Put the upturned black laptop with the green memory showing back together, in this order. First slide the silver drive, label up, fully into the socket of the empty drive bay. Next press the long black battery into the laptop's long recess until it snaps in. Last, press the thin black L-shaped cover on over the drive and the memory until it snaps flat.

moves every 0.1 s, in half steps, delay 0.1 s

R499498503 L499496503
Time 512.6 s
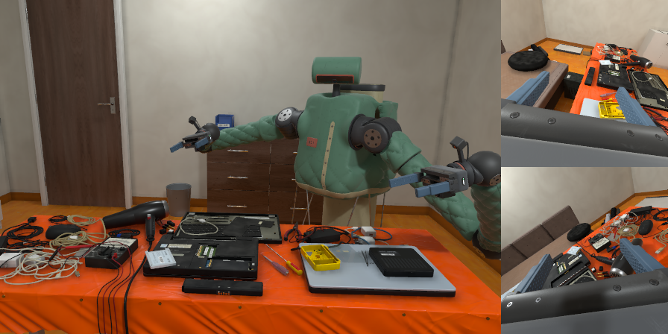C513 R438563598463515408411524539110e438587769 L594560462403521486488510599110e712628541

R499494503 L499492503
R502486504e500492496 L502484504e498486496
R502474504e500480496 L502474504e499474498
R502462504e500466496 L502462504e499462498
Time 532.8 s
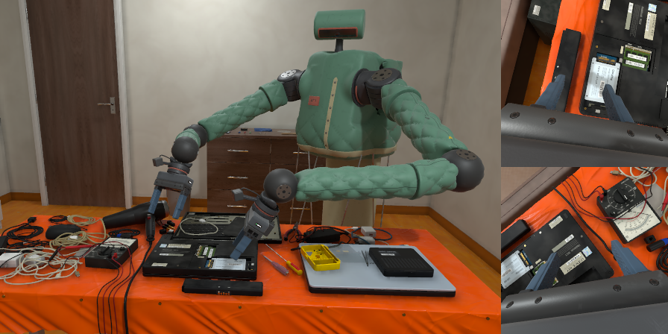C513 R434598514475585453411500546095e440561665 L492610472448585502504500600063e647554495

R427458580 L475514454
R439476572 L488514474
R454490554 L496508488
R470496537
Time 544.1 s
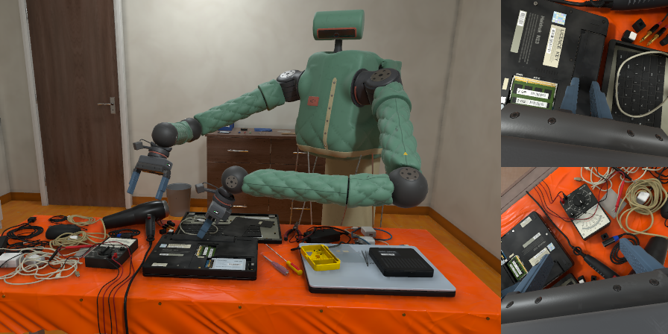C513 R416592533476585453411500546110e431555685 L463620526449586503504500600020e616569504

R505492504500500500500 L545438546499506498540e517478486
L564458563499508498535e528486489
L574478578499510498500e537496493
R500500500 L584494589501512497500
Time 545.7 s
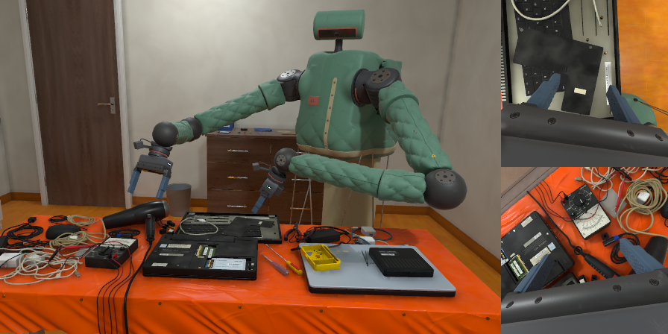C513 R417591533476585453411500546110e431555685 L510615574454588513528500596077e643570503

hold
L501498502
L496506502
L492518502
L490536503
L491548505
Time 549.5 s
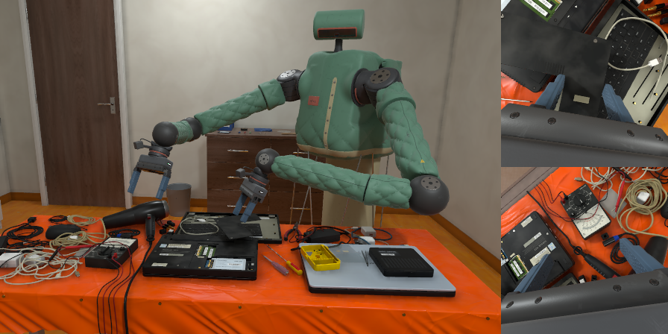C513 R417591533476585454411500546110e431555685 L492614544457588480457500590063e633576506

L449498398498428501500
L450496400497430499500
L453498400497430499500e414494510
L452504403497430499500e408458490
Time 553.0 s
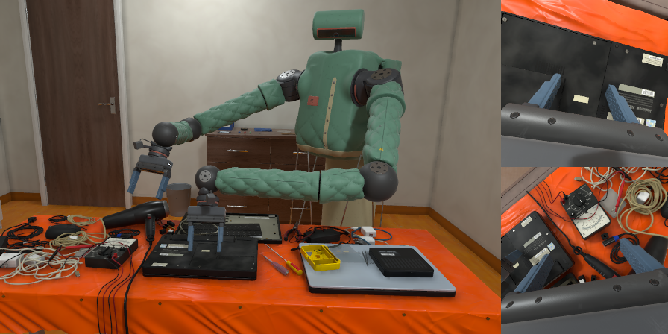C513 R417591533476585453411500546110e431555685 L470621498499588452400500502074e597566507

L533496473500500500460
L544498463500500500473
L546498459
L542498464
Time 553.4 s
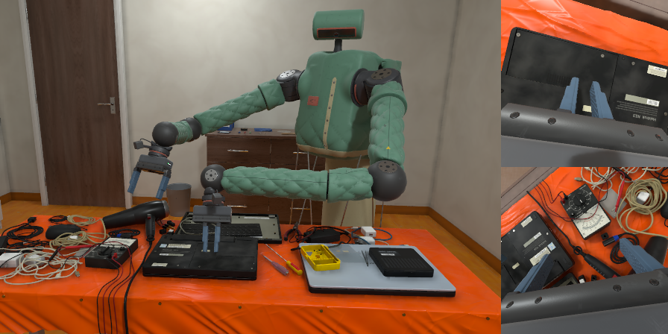C513 R417591533476585453411500546110e431555685 L476620493499588452400500502020e603565505

L530500475
L516506487
L504512495
L502518499
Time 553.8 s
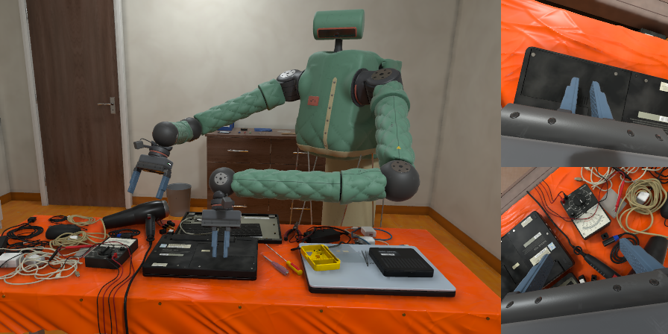C513 R417591533476585453411500546110e431555685 L483621487499588452400500502020e609564502

R501496502 L502518499
L502520499
L502526499
hold
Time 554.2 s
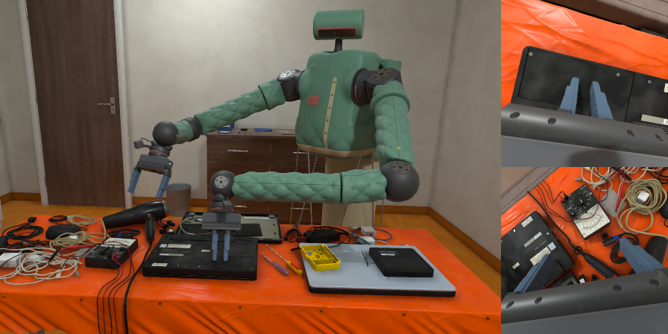C513 R417591533476585453411500546110e431555685 L483623486499587451400500502020e609565503

L504528498
hold
hold
R502498499
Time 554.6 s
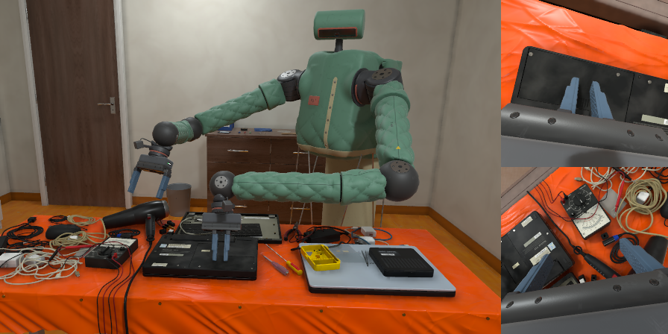C513 R417591533476585453411500546110e432555685 L483623486499587451400500502020e609565503

hold
L502522499
L502512499
L505488504
L512456509
L524418519501500502540
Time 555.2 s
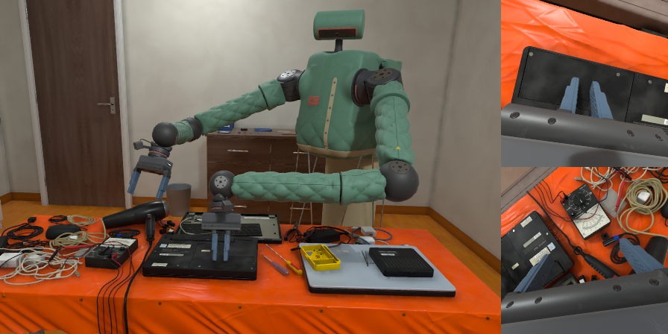C513 R416592533476585454411500546110e432555685 L483623486500588452400501502020e609565503

L538392532499500503540
L543392538500500500540e520460478
R502496504 L542402536500500500540e515438469
L533428528500500500540e507444476
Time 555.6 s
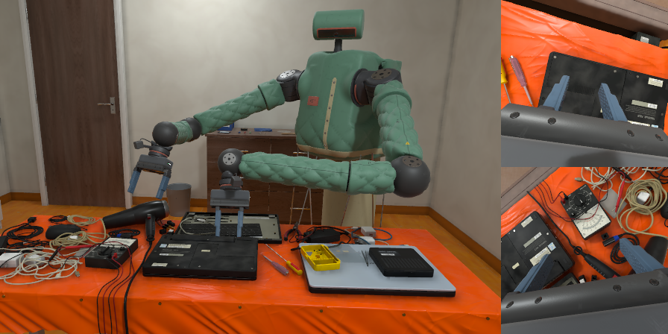C513 R417591533476585453411500546110e431555685 L489604492498587452400499502060e615558498

L521450518500500500531
L510474510501500497500
hold
hold
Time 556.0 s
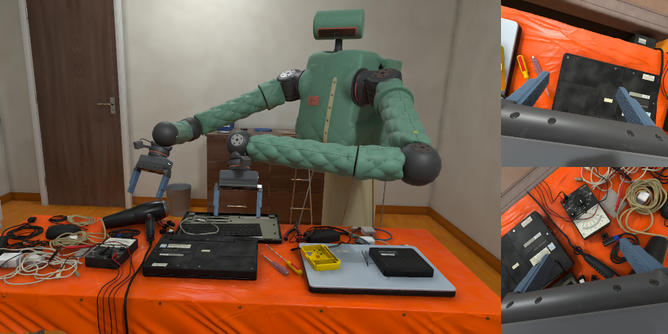C513 R417591533476585454411500546110e431555685 L494593496498587451400500503110e618550495

hold
hold
hold
hold
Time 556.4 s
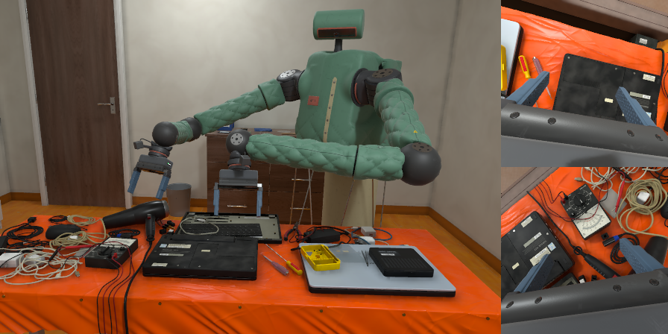C513 R417591533476585453411500546110e431555685 L494593496499587452400500503110e618550495

hold
hold
hold
hold
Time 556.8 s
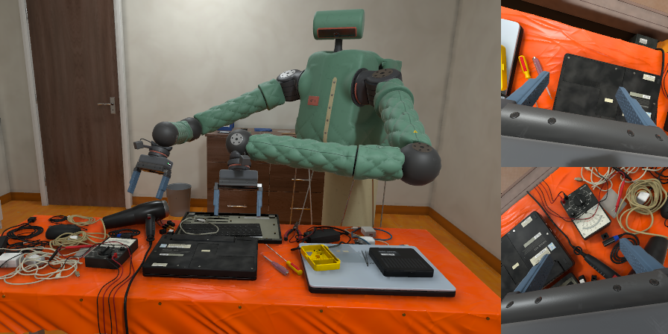C513 R417591533476585453411500546110e431555685 L494593496499587452400500503110e618550495

done
